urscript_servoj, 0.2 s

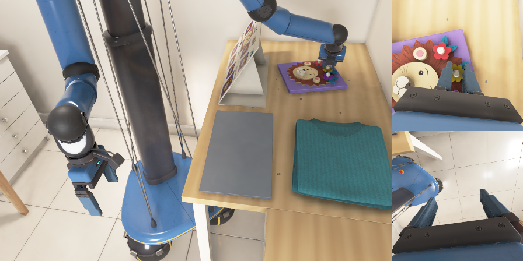R joints 16 -1 110 4 -104 115, 430 -301 177, 9 4 -100, 76 -64 5, 94. L joints 66 26 45 -33 -59 -104, 200 749 56, -33 42 -85, 79 62 0, 25. Torso joints 790. Base. Camera 977 -297 794, -67 33 -67, 50 86 -8
servoj([0.2776, -0.0194, 1.9209, 0.0627, -1.8216, 2.0081]) # right
rq_move(0) # right
servoj([1.1580, 0.4542, 0.7832, -0.5767, -1.0291, -1.8133]) # left
rq_move(187) # left
set_torso([0.790])
set_base([0.000, 0.000, 0.0000])

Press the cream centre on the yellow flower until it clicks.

servoj([1.1580, 0.4376, 0.8447, -0.5624, -1.0668, -1.8413]) # left
set_base([0.000, 0.000, 0.0001])
